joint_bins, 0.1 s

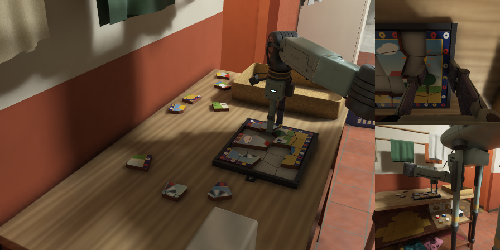R joints -68 101 80 137 76 88 -52, 548 -15 39, 0 -1 -100, -31 -95 1, 48. Torso joints 554. Base. Camera 646 1018 560, 14 -87 -47, -99 -16 0

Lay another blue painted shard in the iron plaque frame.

128 128 128 128 128 128 128 89 128 128 128 128
